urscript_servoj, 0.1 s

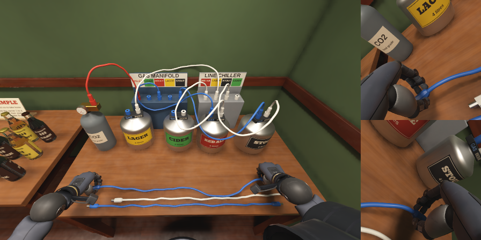R joints -49 32 26 134 10 -57 27, 291 -455 75, 1 -25 -97, 96 -28 8, 13, tips 14 32 124, 23 59 125, 6 60 125, -10 43 56, -22 42 51. L joints -6 41 -13 119 24 -57 19, 461 271 57, 11 0 -99, -97 20 -11, 12, tips 15 -33 124, 24 -60 125, 6 -60 125, -10 -43 56, -22 -42 51. Torso joints 705. Base. Camera 130 -22 682, 71 -20 -68, -27 -96 0
servoj([-0.8545, 0.5624, 0.4560, 2.3349, 0.1735, -1.0021, 0.4647]) # right
rq_move(221) # right
set_thumb([0.014, 0.032, 0.124]) # right
set_index([0.023, 0.059, 0.125]) # right
set_middle([0.006, 0.060, 0.125]) # right
set_ring([-0.010, 0.043, 0.056]) # right
set_little([-0.022, 0.042, 0.051]) # right
servoj([-0.1109, 0.7216, -0.2248, 2.0686, 0.4161, -0.9887, 0.3349]) # left
rq_move(222) # left
set_thumb([0.015, -0.033, 0.124]) # left
set_index([0.024, -0.060, 0.125]) # left
set_middle([0.006, -0.060, 0.125]) # left
set_ring([-0.010, -0.043, 0.056]) # left
set_little([-0.022, -0.042, 0.051]) # left
set_torso([0.705])
set_base([0.000, 0.000, 0.0000])

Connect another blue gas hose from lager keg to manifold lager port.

servoj([-0.8192, 0.6200, 0.5093, 2.4215, 0.3047, -1.1258, 0.4809]) # right
rq_move(255) # right
set_thumb([0.016, 0.046, 0.119]) # right
set_index([0.022, 0.052, 0.123]) # right
set_middle([0.006, 0.055, 0.123]) # right
set_ring([-0.011, 0.043, 0.055]) # right
set_little([-0.021, 0.041, 0.052]) # right
servoj([-0.1381, 0.7353, -0.1328, 2.1353, 0.4941, -1.0132, 0.4086]) # left
rq_move(255) # left
set_thumb([0.017, -0.048, 0.119]) # left
set_index([0.022, -0.053, 0.122]) # left
set_middle([0.006, -0.054, 0.122]) # left
set_base([0.000, 0.000, 0.0004])
